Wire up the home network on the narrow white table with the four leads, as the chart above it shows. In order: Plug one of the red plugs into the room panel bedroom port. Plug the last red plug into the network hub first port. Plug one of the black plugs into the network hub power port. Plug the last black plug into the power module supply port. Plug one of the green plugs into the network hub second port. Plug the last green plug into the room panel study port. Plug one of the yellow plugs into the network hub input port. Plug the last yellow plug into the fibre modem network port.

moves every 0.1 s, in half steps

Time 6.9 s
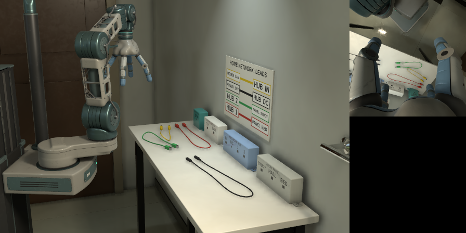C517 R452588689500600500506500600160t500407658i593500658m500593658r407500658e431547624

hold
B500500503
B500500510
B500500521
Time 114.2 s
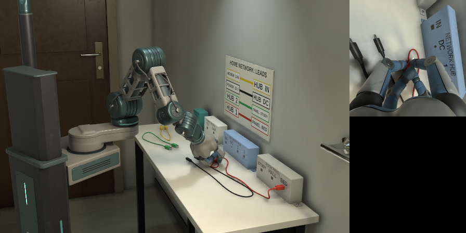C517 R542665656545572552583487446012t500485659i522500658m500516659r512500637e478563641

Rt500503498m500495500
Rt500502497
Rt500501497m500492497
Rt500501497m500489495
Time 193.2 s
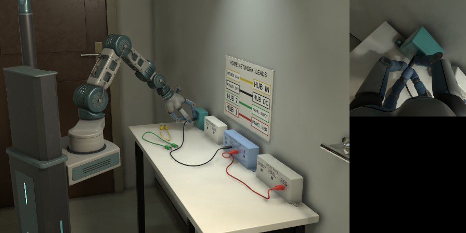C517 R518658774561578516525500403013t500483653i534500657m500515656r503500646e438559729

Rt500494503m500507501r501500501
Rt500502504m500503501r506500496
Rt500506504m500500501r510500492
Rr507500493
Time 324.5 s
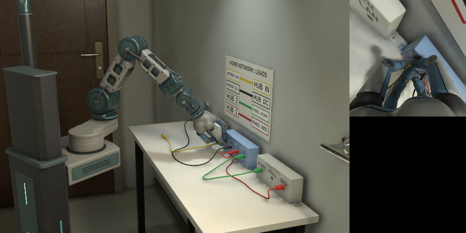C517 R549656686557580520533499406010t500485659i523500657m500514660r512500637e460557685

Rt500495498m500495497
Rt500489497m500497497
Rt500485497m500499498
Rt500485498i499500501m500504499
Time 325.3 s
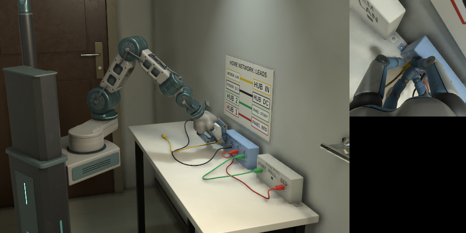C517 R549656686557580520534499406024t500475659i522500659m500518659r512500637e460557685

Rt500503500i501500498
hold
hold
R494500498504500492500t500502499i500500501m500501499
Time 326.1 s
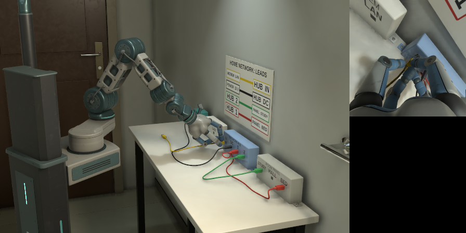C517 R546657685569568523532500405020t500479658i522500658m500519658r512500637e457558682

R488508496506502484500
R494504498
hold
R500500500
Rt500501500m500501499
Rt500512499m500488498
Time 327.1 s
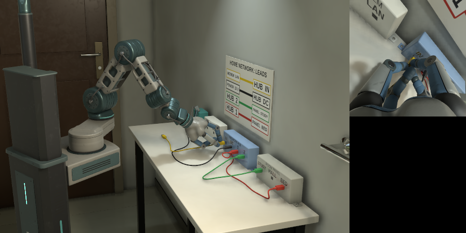C517 R544658685573564524531500405003t500489658i522500658m500511657r512500637e457560679

Rt500517492m500484491
Rt500518489m500479487
Rt500519486m500478486
Rt500520483
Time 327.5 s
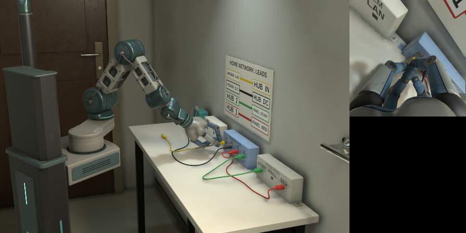C517 R544658685573564524531500405001t500491658i522500658m500512658r512500637e457560679

hold
hold
hold
hold
R504500502
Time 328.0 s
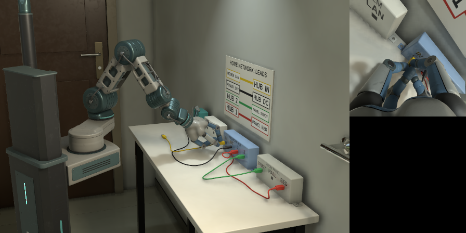C517 R545658685573564524531500405001t500490656i522500658m500510656r512500637e457560679

R508498502
R514496504
R518498506
R520498506
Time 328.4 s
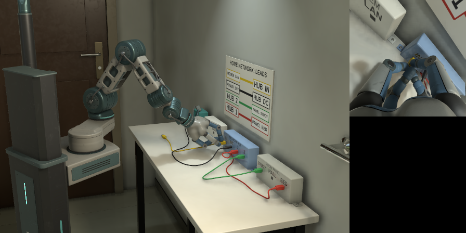C517 R546658685572565524531500405001t500490656i522500658m500510656r512500637e458560680

R522496508
R524496508
R530494510t500505499m500494498
R534492510t500508499m500490497
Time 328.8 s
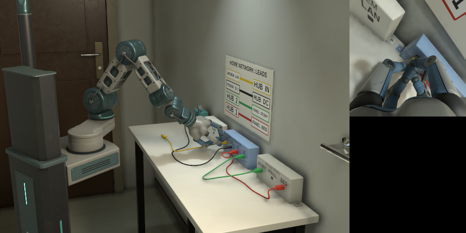C517 R547658686572566524531501405001t500490656i522500658m500510656r512500637e459560680

R538492512t500510499m500488497
R540492512m500488497
Rm500486495
R538496510m500483492
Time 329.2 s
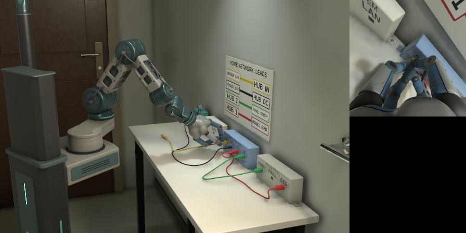C517 R547657686571567524531501405001t500491659i522500658m500511658r512500637e459560681

R534498508
R522500506
R512502502
R506502500
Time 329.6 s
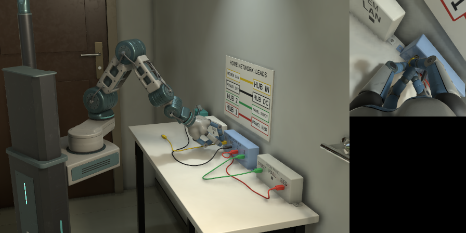C517 R547657686572565524531500405001t500491659i522500658m500511659r512500637e458560680

R502502500m500493495
R502502500t500510496m500492494
R502502500t500509497m500491494
Rm500486491
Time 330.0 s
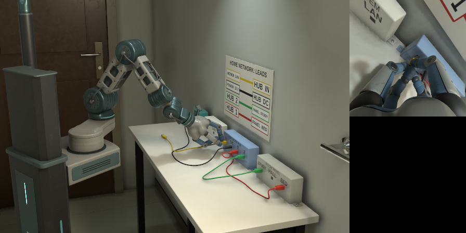C517 R546657686572564524532500405002t500492659i522500658m500513658r512500637e458560680

hold
Rt500497500i512500500m500499497
Rt500485499m500504498
Rm500508499
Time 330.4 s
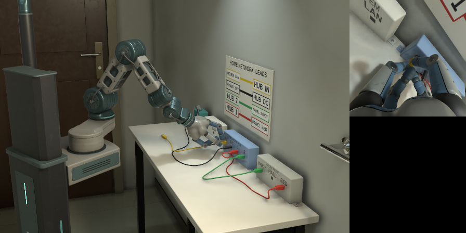C517 R546657686573564524531500405006t500488660i530500658m500513657r512500637e458560680

Rt500486498m500510501
Rt500495499i502500500m500505502
Rt500501499m500501501
Rt500504500
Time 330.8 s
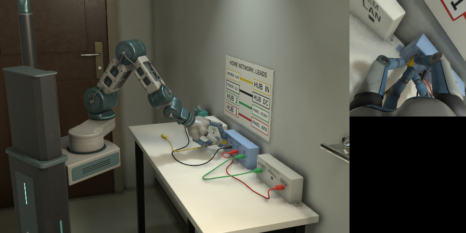C517 R547657685573564524531500405026t500476658i534500658m500521658r512500637e458560680

hold
Rt500502500
hold
hold
R496496500
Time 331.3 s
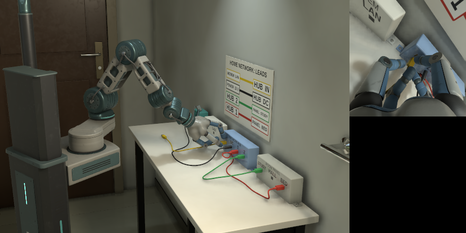C517 R546657686573564524531500405021t500480658i534500658m500520658r512500637e458560680

R492488500
R484478502500496502500
R474470508498490504500
R460464520496480508500
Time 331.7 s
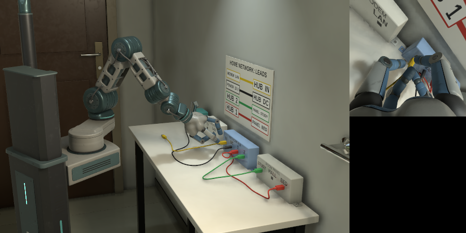C517 R542652687570566527536500407021t500480658i534500658m500520658r512500637e454557681

R448464535494468514500
R446472541488456518500
R447480545484446522500
R451490545482440524500
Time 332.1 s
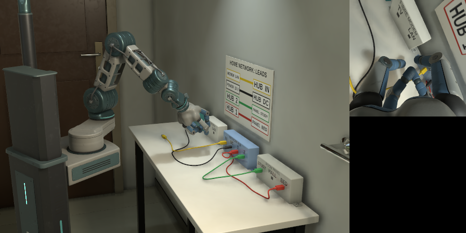C517 R530647696548578540565498424021t500480658i534500658m500520658r512500637e447552685

R456496543480438522500
R458498542476436520500
R456498543474436516500
R455498546474436514500
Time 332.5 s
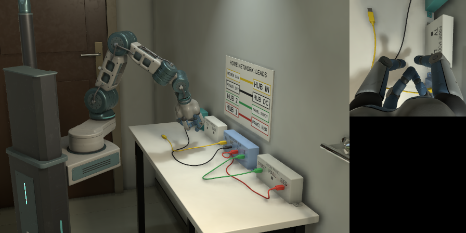C517 R519647706518590541593498463021t500480658i534500658m500520658r512500637e449552688

R455498548472438510500
R453498547470438506500
R451500547470440504500
R451506547472446500500
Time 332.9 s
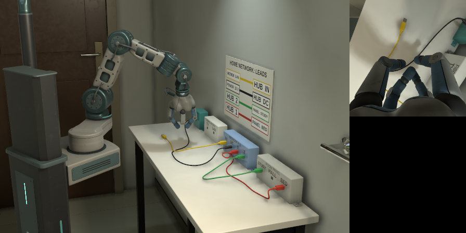C517 R508647715499597524600499508021t500480658i534500658m500520658r512500637e446552696

R451516547476452498500e466508542
R451524545482462498500
R454532541486472498500
R466536532490480498500
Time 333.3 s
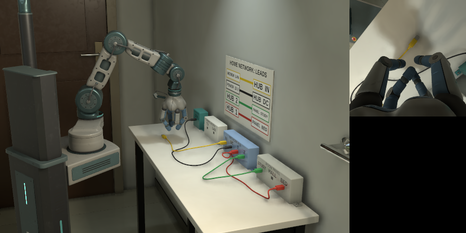C517 R498653724496599511594500534021t500480658i534500658m500520658r512500637e440553704

R476534522494488498500
R486526512496494498500
R494516504
hold
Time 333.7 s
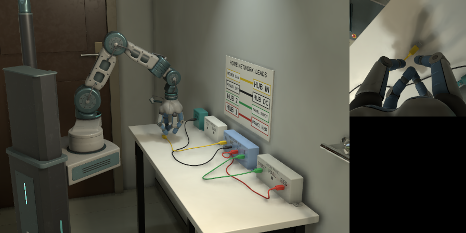C517 R496658727497600508593500538021t500480658i534500658m500520658r512500637e439554706

hold
R502500500
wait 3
Ri496500500m500496500
hold
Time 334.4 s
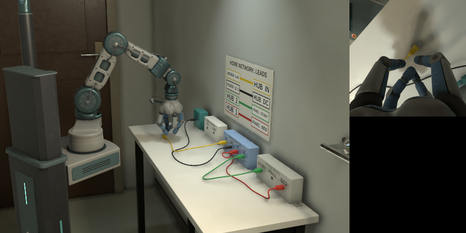C517 R496658727497600508593499538021t500480658i534500658m500520658r512500637e439554706

hold
hold
hold
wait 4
R492502508500496500500
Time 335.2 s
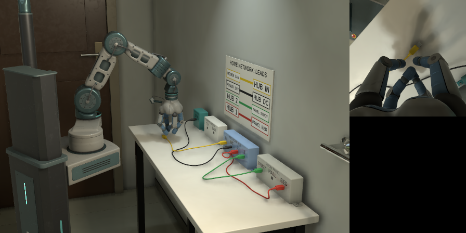C517 R496658727497600508593499538017t500480658i531500658m500516658r512500637e439554706

R482506518502492502500
R474508526502488502500
R472508530504488502500
R478512524502490502500
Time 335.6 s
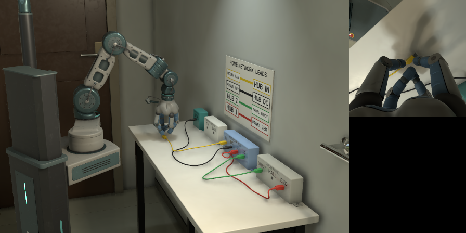C517 R490660732495599510589500545017t500480658i531500658m500516658r512500637e437554708

R486516514502494502500
R494518508
R498518502
R500516500502500500500
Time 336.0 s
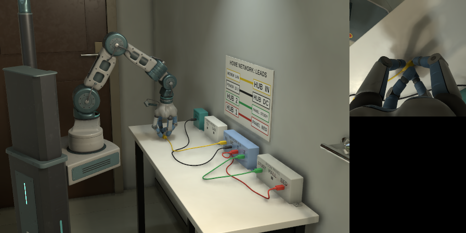C517 R489664734494599510588500547017t500480658i531500658m500516658r512500637e438555709

R500512500
R500508500502500500500
R500508500
Ri500500499
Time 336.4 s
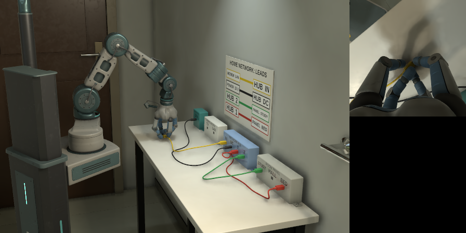C517 R489665734494599512588500547017t500480658i531500658m500516658r512500637e439555708

Rt500500499
R500504500500500502500i499500499
hold
Ri499500500m500499500
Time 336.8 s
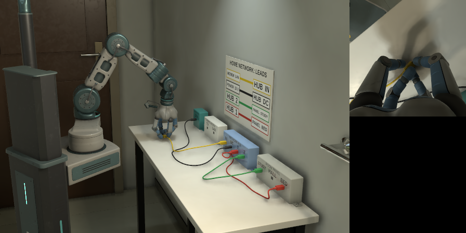C517 R489665734493599512588500547017t500480657i531500657m500516657r512500637e440556708

Rt500506500i498500501m500495500
hold
Ri497500501m500495500
Rt500505500i497500501m500495500
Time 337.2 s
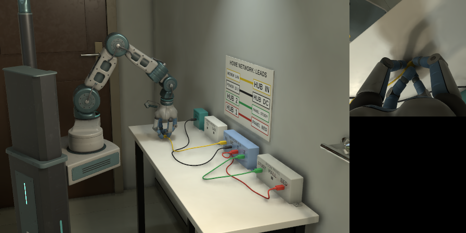C517 R489665734494599512588500547012t500484658i530500658m500514659r512500637e440556708

Rt500507499m500494499
Rt500510498i498500499m500492498
Rt500511496i499500498m500491495
Rt500512495i502500499m500490495
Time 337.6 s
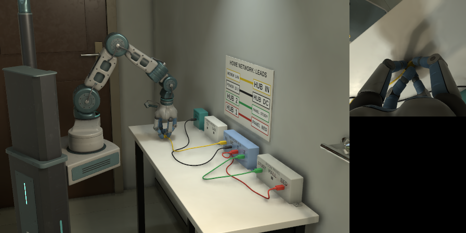C517 R489665734494599512588500547010t500486659i530500658m500515660r512500637e440555708

Rt500512493i503500499m500493497
hold
R500506500t500500497i499500500
Rt500498497
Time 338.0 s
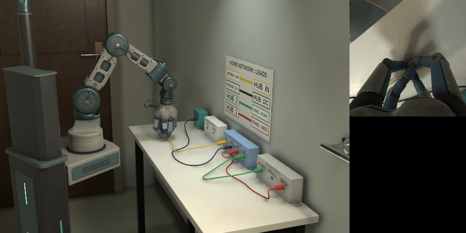C517 R489665734494599512588500547011t500485658i532500657m500514659r512500637e440555708

hold
Rt500503497
R498504498502500502500t500507498
R498500496508500506500t500510499
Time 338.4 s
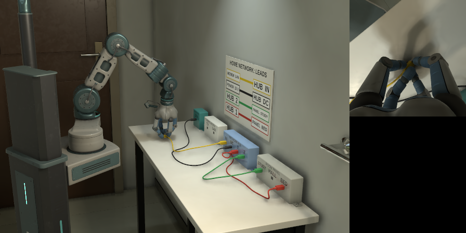C517 R489665734493599514588499547011t500484657i531500658m500513659r512500637e440555708

R500496496516500510500t500513500m500494497
R502490496524500514500t500514499
R504486494530500516500t500514497
R502484494534500518500t500511495
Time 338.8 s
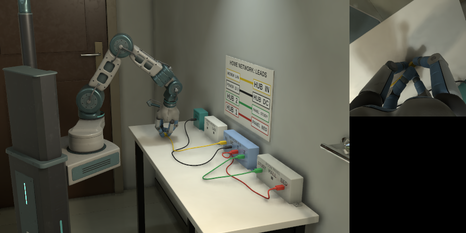C517 R489662734483593531588500547010t500490660i530500658m500519661r512500637e446556703

R504484494532500518500
R502486494526500514500
R502492496518500510500
R500496498510500504500
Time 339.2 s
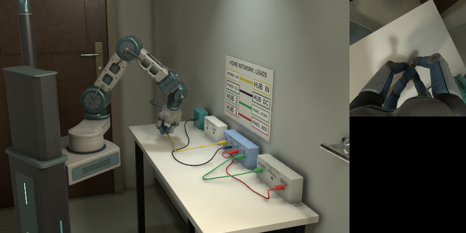C517 R489660733475585546588500547010t500491659i530500657m500520661r512500637e455558696

hold
hold
R500500500500500502500t500492497i492500500m500488495
Rt500486498m500490496
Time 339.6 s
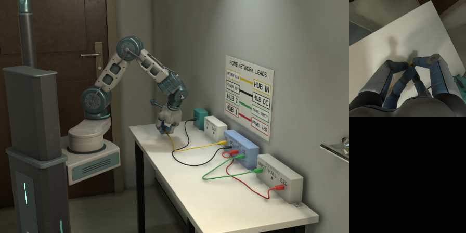C517 R489660733475585547588500547011t500489658i529500658m500519661r512500637e456558695

Rt500486497
Rt500490497i493500499
Rt500500499i497500499
Rt500507502i499500500
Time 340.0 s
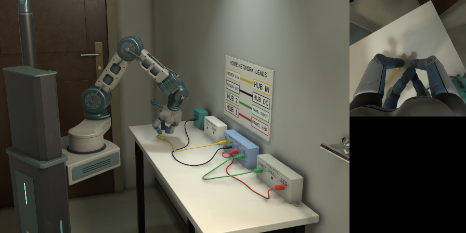C517 R489660733475585547588500547015t500477655i521500657m500510658r512500637e456558695

Rt500510502i501500500m500499499
hold
Rt500504500
hold
hold
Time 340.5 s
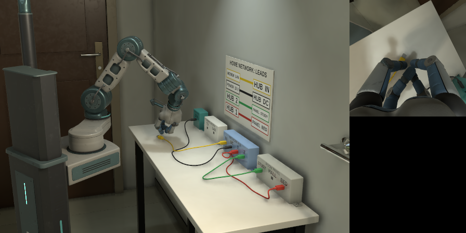C517 R489660733475585547588500547005t500486657i522500657m500509657r512500637e456558695

Rt500495500i509500500m500506500
Rm500506501
hold
hold
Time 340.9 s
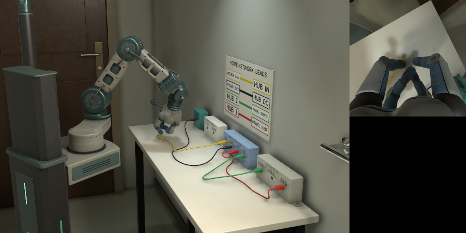C517 R489660733475585547588500547015t500481657i530500657m500515657r512500637e456558695

hold
Rm500501500
hold
hold
hold
Rm500502500
hold
Rm500502500
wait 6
R496500500492496494500
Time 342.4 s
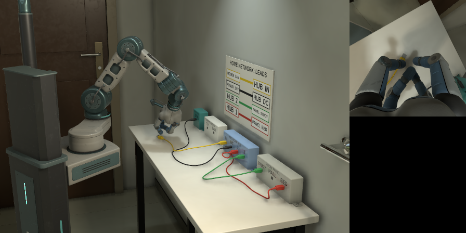C517 R489660733475585547588500547018t500481657i530500657m500518657r512500637e456558695

R494500500484490488500
R490500502478486486500
R490500500476484484500
R490500498474484482500
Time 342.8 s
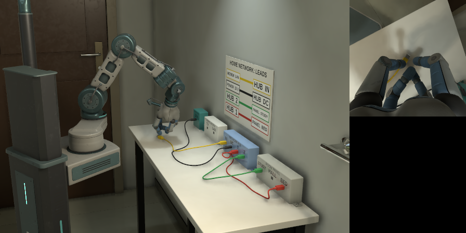C517 R488660733480593532583499555018t500481657i530500657m500518657r512500637e447555701

R488498500474484482500
R488500500474484482500
R490504500476486484500
R492512500484492488500
